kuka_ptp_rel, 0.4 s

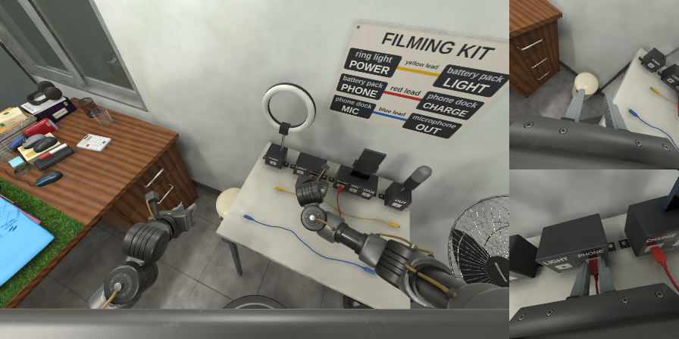R joints 25 18 -61 82 51 -64 -145, 614 -241 41, 71 -32 -62, -41 -91 0, 16. L joints -10 26 -31 133 23 -67 -159, 434 217 138, 74 -11 -66, -1 -99 15, 34. Torso joints 902. Base. Head 0 52. Camera 126 -1 740, 61 0 -79, 0 -100 0

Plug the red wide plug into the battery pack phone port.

R: PTP_REL {A1 -0.03, A2 0.01, A3 -0.07, A4 -0.09, A5 0.06, A6 0.18, A7 0.04}
R: GRIP(33.7)
L: PTP_REL {A1 0.06, A2 -0.10, A3 0.00, A4 -0.07, A5 0.03, A6 -0.05, A7 -0.11}
